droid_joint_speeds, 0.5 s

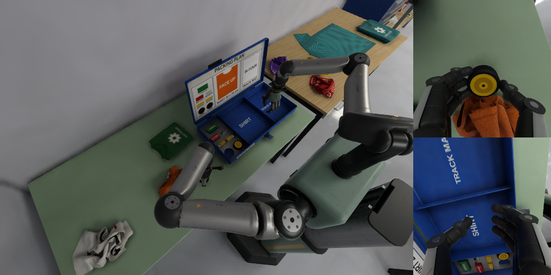R joints 124 51 -130 106 -73 17 -33, 510 -338 150, -1 0 -100, -99 13 1, 34, tips 0 -27 145, 23 25 147, 0 25 147, -23 25 147. L joints 106 52 -119 123 -71 -1 119, 432 256 65, 1 1 -100, -76 65 0, 55, tips 0 39 145, 23 -25 147, 0 -33 146, -23 -25 147. Torso joints 702. Base. Camera 170 489 1053, 39 -35 -85, -64 -77 3

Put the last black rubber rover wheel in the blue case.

[0.00, 0.00, 0.00, 0.00, 0.00, 0.00, 0.00, 0.73, 0.000, 0.000, 0.000, 0.000, 0.000, 0.000, 0.000, 0.000, 0.000, 0.000, 0.000, 0.000, 0.17, -0.42, 0.08, -0.02, 0.02, 0.26, 0.39, 0.68, 0.000, -0.003, 0.000, 0.000, 0.000, 0.000, 0.000, 0.000, 0.000, 0.000, 0.002, -0.001, 0.000, 0.000, 0.000, 0.000]
